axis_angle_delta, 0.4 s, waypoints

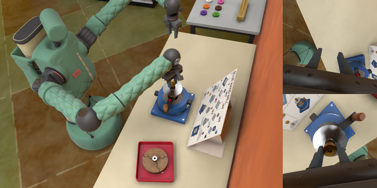R 828 3 227, 1 0 -100, -46 -89 0, 35. L 714 342 282, 0 0 -100, 87 -49 0, 44. Base. Camera 1124 -788 1288, -33 50 -80, 91 40 -12

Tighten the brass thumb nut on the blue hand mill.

right position: -0.1 0.0 0.0; rotation: 0.01 -0.01 -1.00 52.5; gripper: 2.1
left position: 0.0 0.0 0.0
base: 0.0 0.0 0.0
